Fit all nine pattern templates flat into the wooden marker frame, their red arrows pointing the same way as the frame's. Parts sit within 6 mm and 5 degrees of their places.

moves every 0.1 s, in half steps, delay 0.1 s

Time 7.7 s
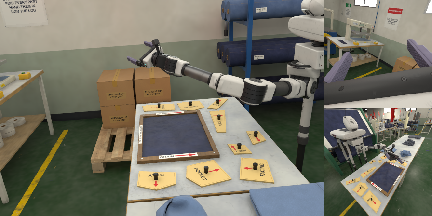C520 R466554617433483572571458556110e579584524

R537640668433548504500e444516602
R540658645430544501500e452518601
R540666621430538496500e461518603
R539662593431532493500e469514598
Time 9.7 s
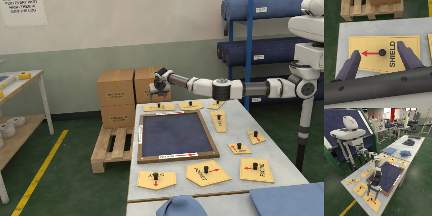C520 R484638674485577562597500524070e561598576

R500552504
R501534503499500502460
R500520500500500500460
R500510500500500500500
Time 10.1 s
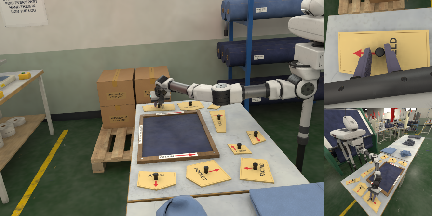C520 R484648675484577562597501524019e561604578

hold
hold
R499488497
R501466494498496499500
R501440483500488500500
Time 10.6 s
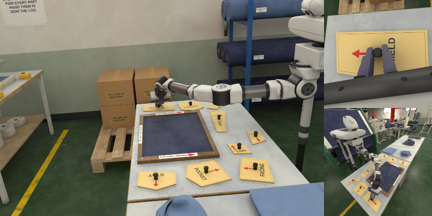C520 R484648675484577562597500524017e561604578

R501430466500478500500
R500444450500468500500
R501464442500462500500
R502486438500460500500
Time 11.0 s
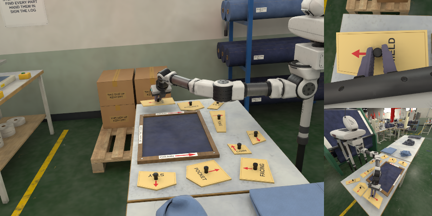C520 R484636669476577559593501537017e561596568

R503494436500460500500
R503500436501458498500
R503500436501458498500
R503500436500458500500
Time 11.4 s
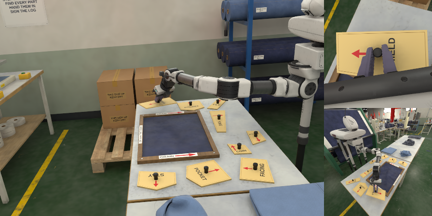C520 R484634656460577550579501562017e564589555

R504500434500458500500
R503498436500458500500
R503498436500458500500
R503500436500458500500
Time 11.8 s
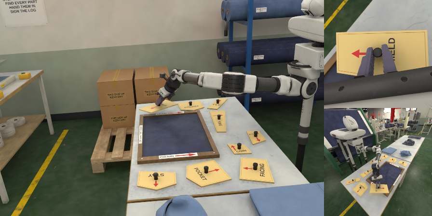C520 R485635643447577537558500582017e568581547

R504500434500458500500
R504500434501458498500
R504500434501458498500
R503500436500458500500
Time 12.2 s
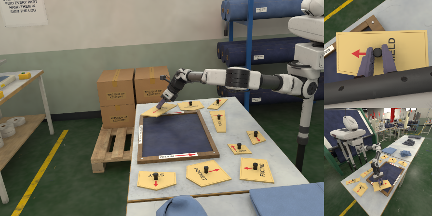C520 R485635630439577520532500595017e571575543

R503500436500458500500
R504498434500458500500
R505498432500458500500
R506500435498458499500
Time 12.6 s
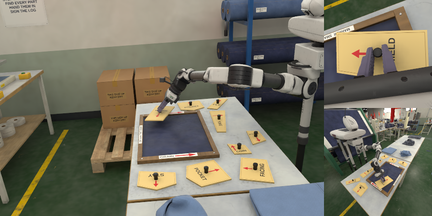C520 R486634617436577502503500600017e573572540

R505500437498458499500
R505500437500458500500
R506500435500458500500
R506500435500458500500
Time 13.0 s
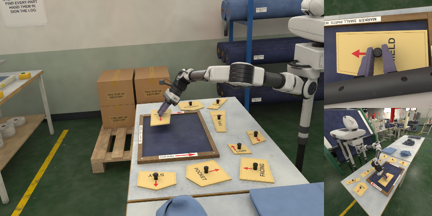C520 R487634604438577483474500597017e574571540

R506500435500458500500
R506500435500458500500
R506498435498458499500
R508498436498458499500
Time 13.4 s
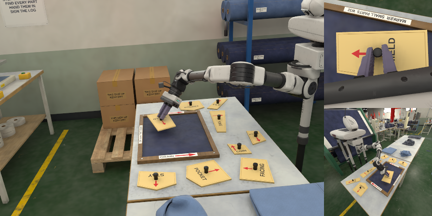C520 R488635591446577466447500585017e574570539

R508500436500458500500
R508500436500458500500
R508500436500458500500
R507498438500458500500
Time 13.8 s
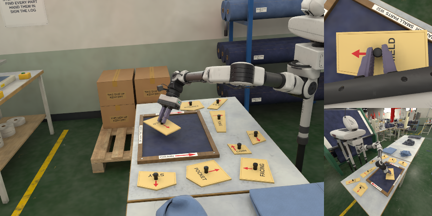C520 R489635578458577452425500566017e574571539

R507500438500458500500
R507500438498458499500
R508500436497458501500
R507498438499458502500
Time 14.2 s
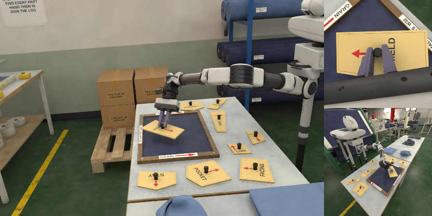C520 R490635565474577442409500541017e573572540

R507498438500458500500
R507500438500458500500
R507500438498460499500
R507502438500460500500
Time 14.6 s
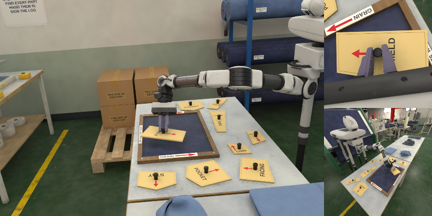C520 R492635552492577437401500513017e572575540

R509506439500460500500
R508516445500462500500
R506526455498468499500
R504532471498480499500
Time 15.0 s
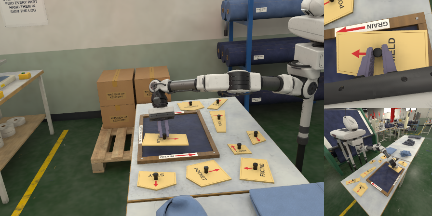C520 R493636540510577437401500485017e570579541

R501532483499488502500
R501520494
hold
hold
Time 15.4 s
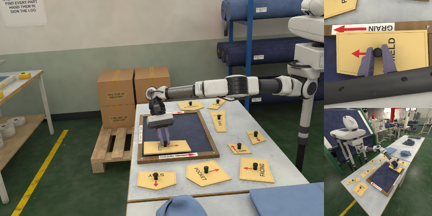C520 R494642536516577438403500474017e569584542

R500498500
hold
R497502503
R494506508
R493508512
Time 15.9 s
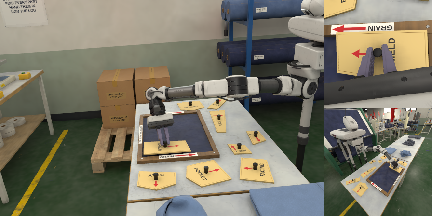C520 R493642536516577438403500475017e569584542

hold
R498504504
R500510500
R497516497
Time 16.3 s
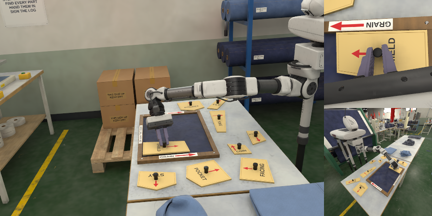C520 R492644537516577438403500475017e568585544

R493514491
R493508491
R497504497
R498504499
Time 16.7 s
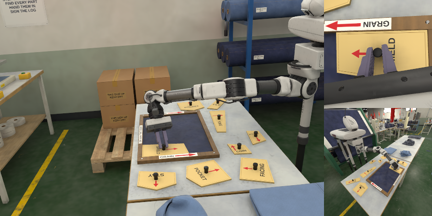C520 R492646536516577438403500474017e568587545

hold
hold
R498502499500500500523
hold
hold
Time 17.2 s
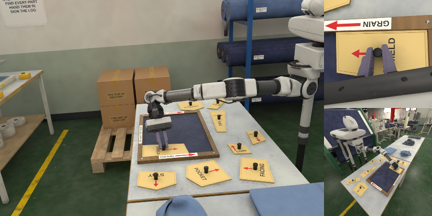C520 R492646536516577438403500474017e567587545

R500502500
hold
hold
R500496500
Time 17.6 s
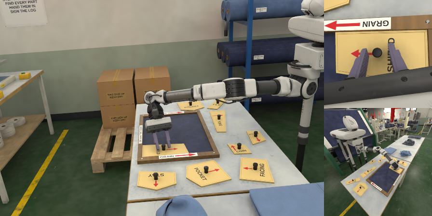C520 R491647536516577438403500474040e567588545

R502482501500502500500
R505464504500504500500
R519450521500510500500
R537446542500520500500
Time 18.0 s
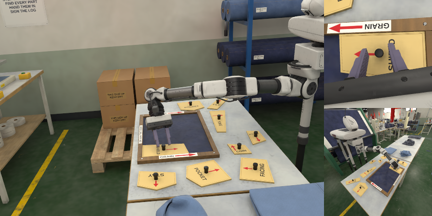C520 R492642537515577438403500476040e568585544

R557458561500530500500
R571476574500536500500
R578492583500540500500
R579498586500540500500
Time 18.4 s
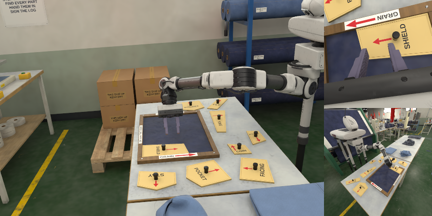C520 R504635549501576436400499498040e575574535

R579500586501540498500
R579502586501540498500
R577502585501540498500
R579502586501540498500
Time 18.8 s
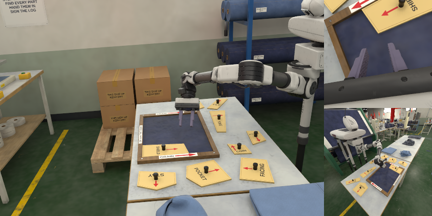C520 R520635566483576438403499526040e580567530

R579500586501540498500
R578500588501540498500
R576500587502540501500
R576502587502542501500
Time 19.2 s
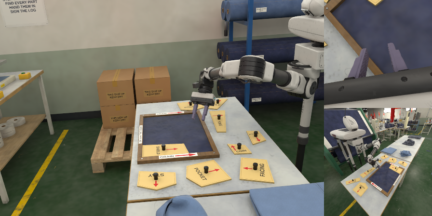C520 R536635583467576445414500551040e581563532

R578502588501542498500
R578502588501540498500
R579500586501540498500
R578502583501540498500
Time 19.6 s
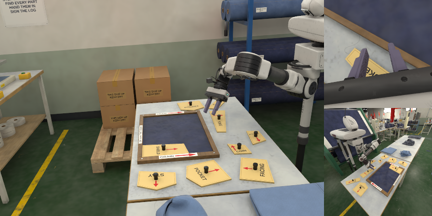C520 R551635600452576457432499574040e579561538

R570508575500536500500
R558516564500530500500
R540520545501520498500
R523520527501512498500
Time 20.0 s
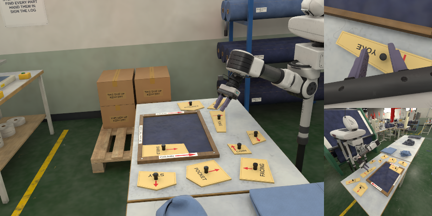C520 R565637614443576469452500588040e574560549

R511514511
hold
R500502500
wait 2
R493512495
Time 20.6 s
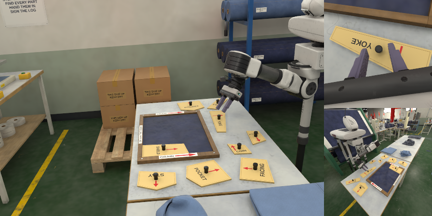C520 R567639616443577471455500589040e572562553

R487524490
R485536489
R486540492500502500460
R491538496
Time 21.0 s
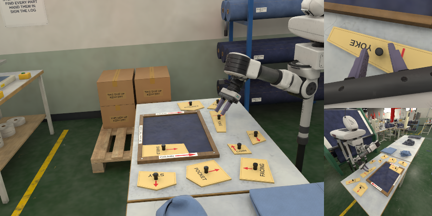C520 R565643615443577471455500589040e572564552

R494528498500500500500
R498516499
hold
hold
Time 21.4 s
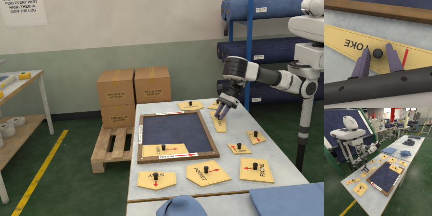C520 R563649614443577471455500589024e570567552

hold
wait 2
R500482500
R496462500
R477444497
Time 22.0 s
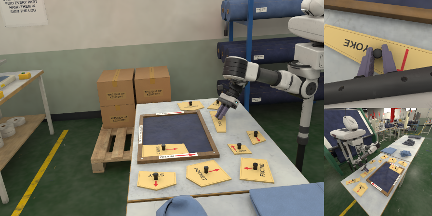C520 R563648614443577471455500589017e570567552

R457436495e519486460
R428446491500498500500e513510453
R406462486e511516459
R392482484499498502500
